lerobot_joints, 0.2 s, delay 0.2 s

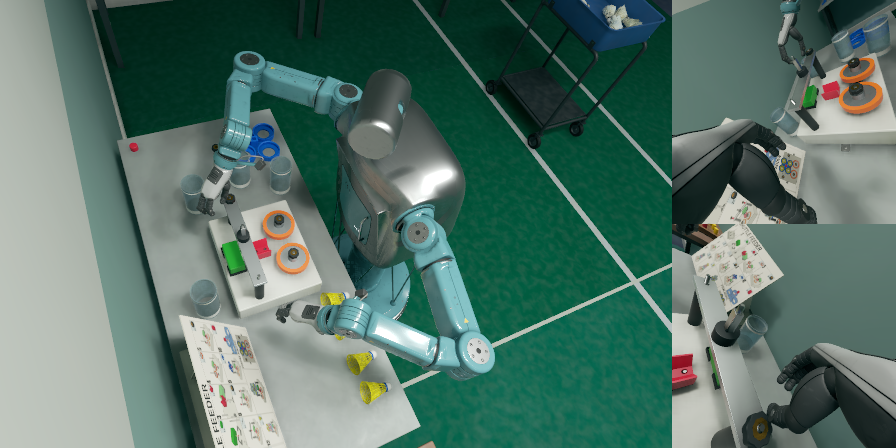R joints 105 45 -85 116 68 -68 45, 540 -118 210, 0 0 -100, 87 49 0, 31, tips 15 28 123, 21 74 125, 4 74 125. L joints 65 84 -39 126 97 -65 -4, 443 298 221, 0 0 -100, -71 70 0, 85, tips 15 3 125, 21 -97 126, 4 -96 125. Torso joints 193. Base. Camera 658 613 1330, -31 -42 -85, -91 40 13
{"right_j1.pos": 104.8, "right_j2.pos": 45.4, "right_j3.pos": -84.5, "right_j4.pos": 115.7, "right_j5.pos": 68.1, "right_j6.pos": -67.7, "right_j7.pos": 44.7, "right_grip.pos": 32, "right_thumb_x.pos": 14.7, "right_thumb_y.pos": 28.0, "right_thumb_z.pos": 122.7, "right_index_x.pos": 21.4, "right_index_y.pos": 74.0, "right_index_z.pos": 125.2, "right_middle_x.pos": 4.3, "right_middle_y.pos": 74.2, "right_middle_z.pos": 125.1, "left_j1.pos": 64.9, "left_j2.pos": 84.0, "left_j3.pos": -39.2, "left_j4.pos": 126.4, "left_j5.pos": 96.8, "left_j6.pos": -65.3, "left_j7.pos": -3.8, "left_grip.pos": 88, "left_thumb_x.pos": 15.5, "left_thumb_y.pos": 3.2, "left_thumb_z.pos": 124.5, "left_index_x.pos": 21.1, "left_index_y.pos": -96.5, "left_index_z.pos": 125.7, "left_middle_x.pos": 3.5, "left_middle_y.pos": -96.4, "left_middle_z.pos": 125.2, "t1.pos": 193.1, "forward.pos": 0.0, "left.pos": 0.0, "turn_left.pos": 0.0}

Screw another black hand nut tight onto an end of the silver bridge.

{"right_j1.pos": 104.6, "right_j2.pos": 46.3, "right_j3.pos": -84.2, "right_j4.pos": 116.2, "right_j5.pos": 68.3, "right_j6.pos": -67.7, "right_j7.pos": 44.2, "right_grip.pos": 57, "right_thumb_x.pos": 11.3, "right_thumb_y.pos": 3.2, "right_thumb_z.pos": 124.1, "right_index_x.pos": 21.4, "right_index_y.pos": 74.1, "right_index_z.pos": 125.1, "right_middle_x.pos": 4.3, "right_middle_y.pos": 74.3, "right_middle_z.pos": 125.0, "left_j1.pos": 65.0, "left_j2.pos": 84.1, "left_j3.pos": -39.1, "left_j4.pos": 126.7, "left_j5.pos": 96.8, "left_j6.pos": -65.3, "left_j7.pos": -3.5, "left_grip.pos": 88, "left_thumb_x.pos": 15.6, "left_thumb_y.pos": 3.1, "left_thumb_z.pos": 124.6, "left_index_x.pos": 21.0, "left_index_y.pos": -96.7, "left_index_z.pos": 125.7, "left_middle_x.pos": 3.6, "left_middle_y.pos": -96.6, "left_middle_z.pos": 125.2, "t1.pos": 193.0, "forward.pos": 0.0, "left.pos": 0.1, "turn_left.pos": 0.0}
